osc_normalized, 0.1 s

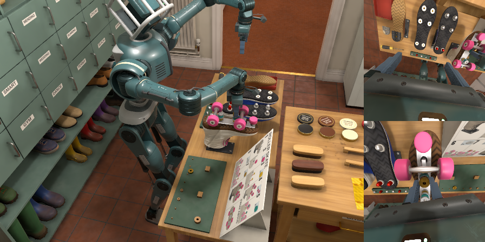R 486 -70 242, 0 0 -100, 19 -98 0, 26. L 472 223 435, 0 0 -100, 0 -100 0, 110. Base. Camera 624 -1265 1257, -24 71 -66, 96 27 -7

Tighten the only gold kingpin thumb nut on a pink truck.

[0.000, 0.000, 0.000, 0.001, 0.000, -0.316, 0.64, 0.000, 0.000, 0.000, 0.000, 0.000, 0.000, -1.00, 0.000, 0.000, 0.000]
